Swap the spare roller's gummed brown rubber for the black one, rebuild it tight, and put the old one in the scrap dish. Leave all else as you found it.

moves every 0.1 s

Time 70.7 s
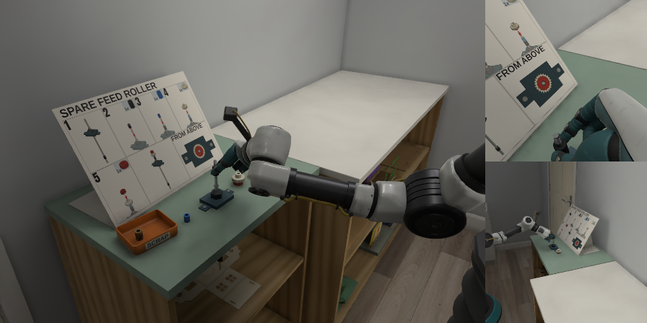C527 R484607449430569519526500597002t515535625i516560625m506545562r490542556l478542551e583589383

R500524499
R501516499
R501506499
hold
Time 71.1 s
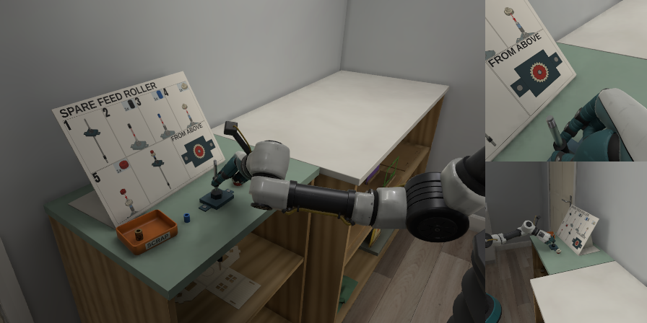C527 R483614449430569519526500597002t515535625i516560625m506545562r490542556l478542551e583590381

hold
Rt501511496i502489496r500501500
Rt500504499i500496499r500501500
Rt500499500i500501500r500499500
Rt500497500i499503500r500499500
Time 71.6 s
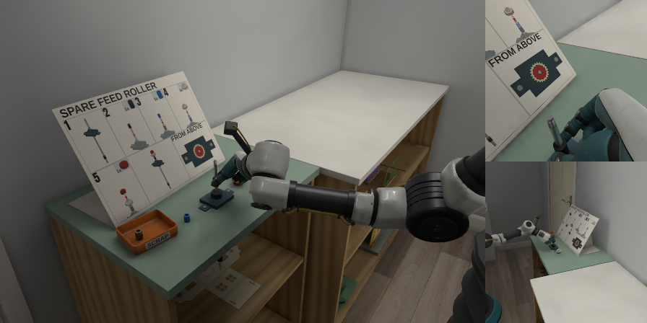C527 R483614449430569519526500597004t515534625i515561626m506545563r490542556l478542551e583590381

Rt500495500i499505500
Rt500490500i500509500m500499505r500499504l500498504
Rt500493500i500505500m500499504l500499503
Rm500499507r500499507l501498506
